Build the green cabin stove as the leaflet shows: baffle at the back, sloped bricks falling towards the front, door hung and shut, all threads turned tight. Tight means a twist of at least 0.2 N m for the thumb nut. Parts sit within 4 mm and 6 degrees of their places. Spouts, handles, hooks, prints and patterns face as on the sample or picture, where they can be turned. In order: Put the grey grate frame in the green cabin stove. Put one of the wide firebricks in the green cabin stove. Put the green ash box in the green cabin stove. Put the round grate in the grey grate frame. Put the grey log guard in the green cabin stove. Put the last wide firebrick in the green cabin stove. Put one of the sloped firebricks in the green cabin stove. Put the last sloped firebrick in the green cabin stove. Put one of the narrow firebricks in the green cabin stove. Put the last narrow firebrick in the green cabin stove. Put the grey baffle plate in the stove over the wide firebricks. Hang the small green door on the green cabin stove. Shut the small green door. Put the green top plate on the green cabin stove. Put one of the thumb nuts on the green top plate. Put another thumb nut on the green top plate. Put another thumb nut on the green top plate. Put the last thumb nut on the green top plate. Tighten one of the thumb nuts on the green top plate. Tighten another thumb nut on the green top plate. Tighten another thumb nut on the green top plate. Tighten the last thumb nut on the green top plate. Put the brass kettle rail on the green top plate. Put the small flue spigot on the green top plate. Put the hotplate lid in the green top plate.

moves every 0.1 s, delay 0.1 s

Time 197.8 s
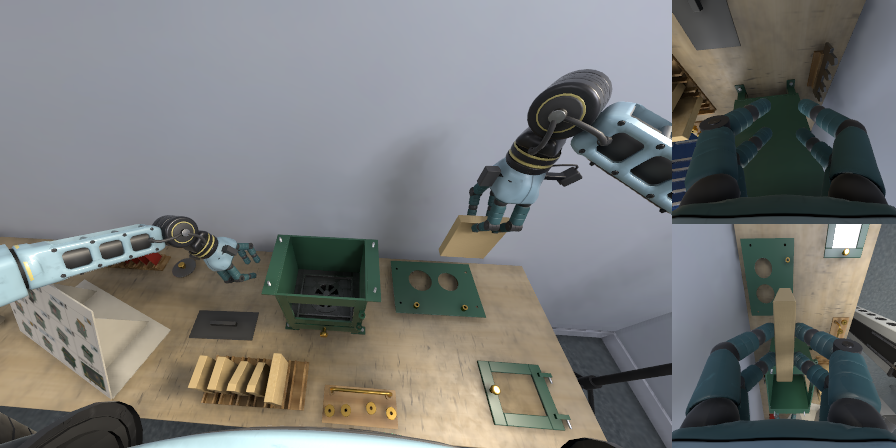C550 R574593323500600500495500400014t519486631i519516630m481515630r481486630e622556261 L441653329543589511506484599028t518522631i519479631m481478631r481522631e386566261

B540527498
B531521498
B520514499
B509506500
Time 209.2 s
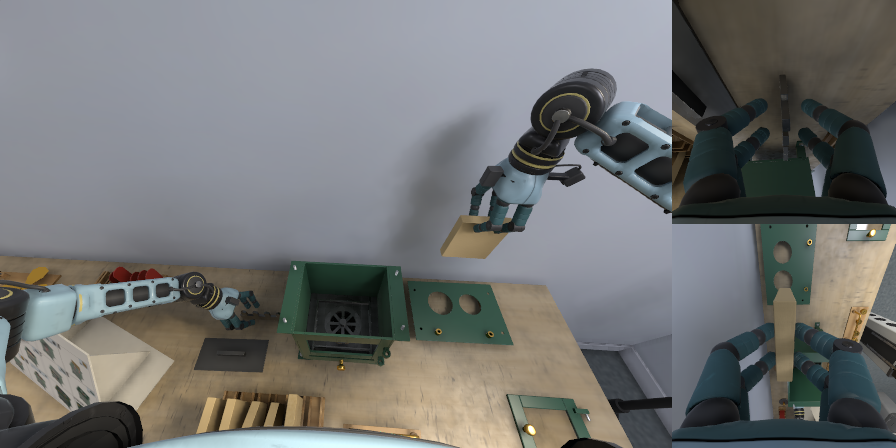C550 R575592323500600500495500400014t519486631i519516630m481515630r481486630e620556264 L435690310543590503506494600034t518526631i519475631m481475631r481525631e389581265

L500483499
L500477499
L501469499500502500500
L501458499500505501500e489476494
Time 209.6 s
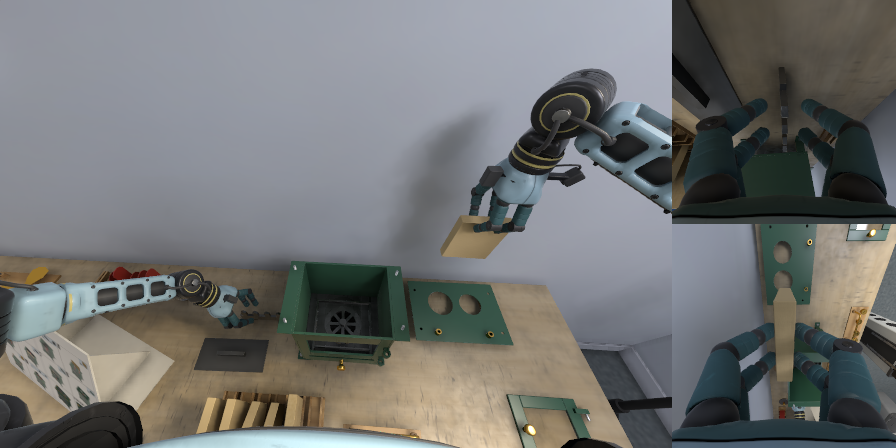C550 R575593323500600500495500400014t519486631i519516630m481515630r481486630e620556264 L435685310543590504506493600034t518526631i519475631m481475631r481525631e387578264

L503457501500513502500
L506465502500524504500
L509477504501533505500
L510487505501538506500
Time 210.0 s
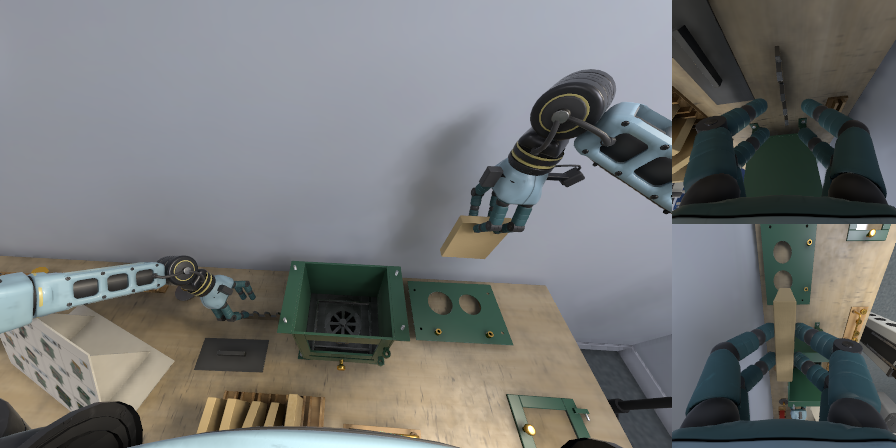C550 R575593323500600500495500400014t519486631i519516630m481515630r481486630e621556264 L436672311541591498519493598034t518526631i519475631m481475631r481525631e384571263

L511494505502540506500
L511497504502540506500
L510498504503540506500
L510498503503540506500
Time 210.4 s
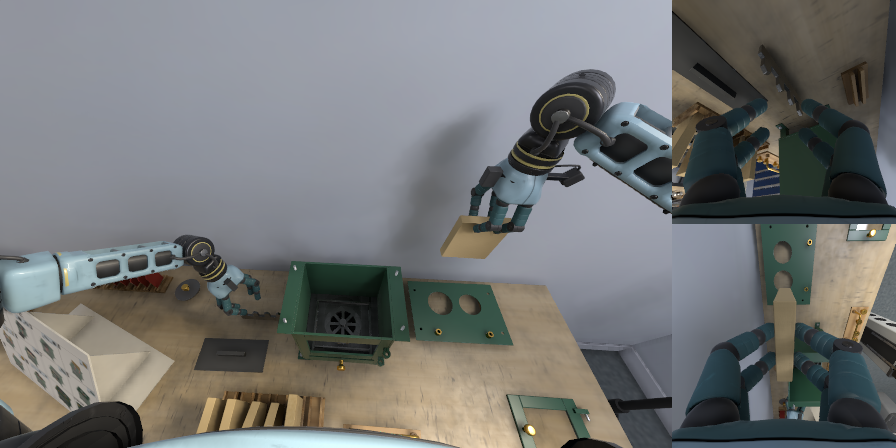C550 R575593323500600500495500400014t519486631i519516631m481515630r481486630e620556264 L439669312530594483561494579034t518526631i519475631m481475631r481525631e388571270

L510498503504540505500
L511498503504540505500e519498522
L510500503505539504500
L510502503505538504500
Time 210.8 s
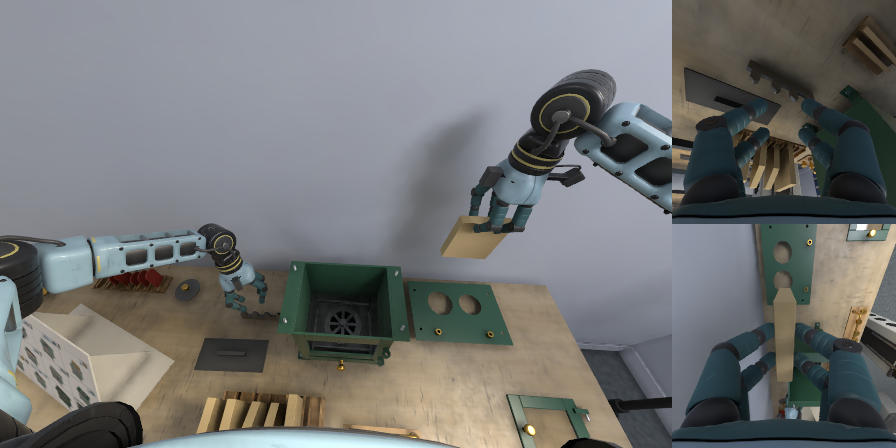C550 R575593323500600500495500400014t519486631i519516630m481515630r481486630e620556264 L442669313514596476591497541034t518526631i519475631m481475631r481525631e394572278

L508508502504532503500
L506516501503524502500
L503517500502514501500
L501512500
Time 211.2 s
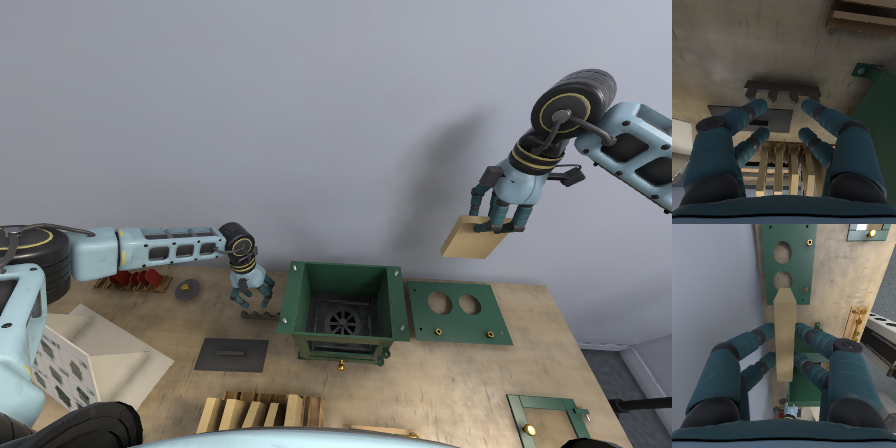C550 R575593322500600500495500400014t519486631i519516630m481515630r481486630e620556264 L445670315502597478600499505034t518526631i519475631m481475631r481525631e400573283

L500505499501502500500
hold
hold
hold
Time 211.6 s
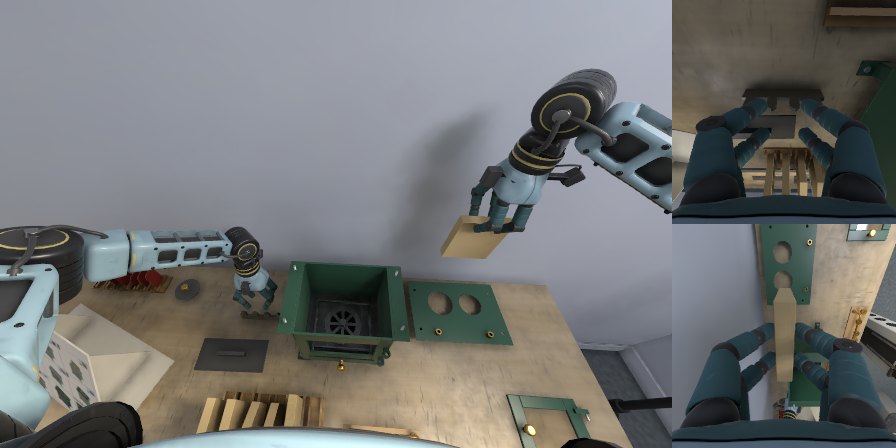C550 R575593322500600500495500400014t519486631i519516630m481515630r481486630e620556264 L445675315499598479600500496034t518526631i519475631m481475631r481525631e401574284

hold
hold
hold
hold
L499500499
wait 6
L500513499t500510500i500489500m500489500r500510500
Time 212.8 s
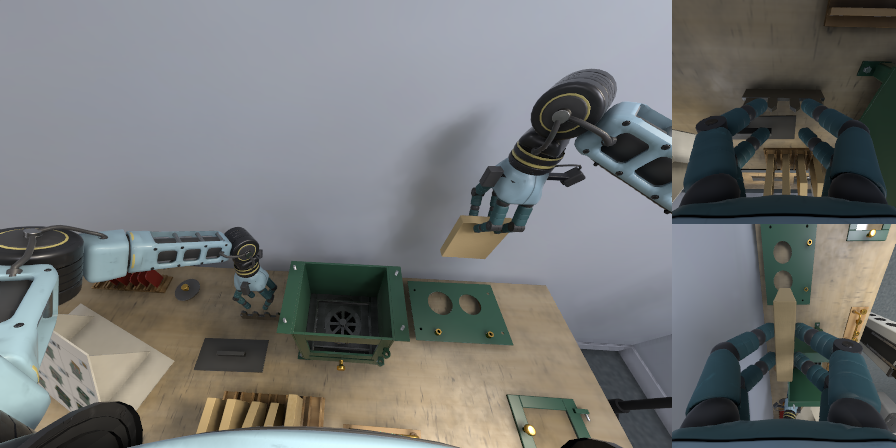C550 R575593322500600500495500400014t519486631i519516630m481515630r481486630e620556264 L445675315499598479600500496034t518526631i519475631m481475631r481525631e401574283

L500525500
L499530500i500491500r500509500
L500526500
L500521499
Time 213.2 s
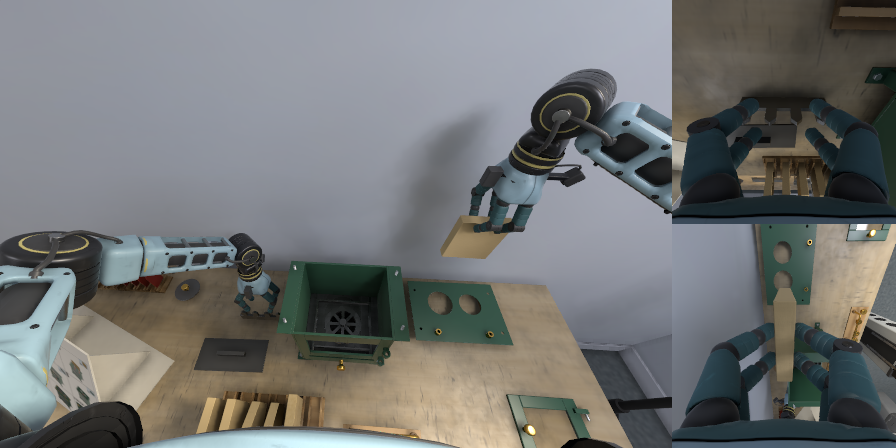C550 R575593323500600500495500400014t519486631i519516630m481515630r481486630e620556264 L445682315499598479600500496053t518535631i519465631m481466631r481534631e404578284

L500517499501501500500
L500511498
L499505499
hold
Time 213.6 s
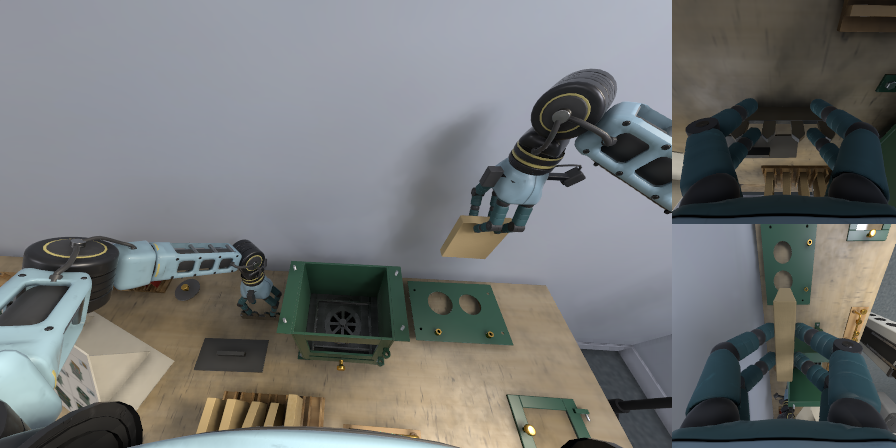C550 R575593322500600500495500400014t519486631i519516630m481515630r481486630e620556264 L445688315499598479600500495054t518535631i519465631m481465631r481535631e407582285

L499500499
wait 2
Lm500512501r500488501
Lm500515499r500485499
Lm500517497r500483497
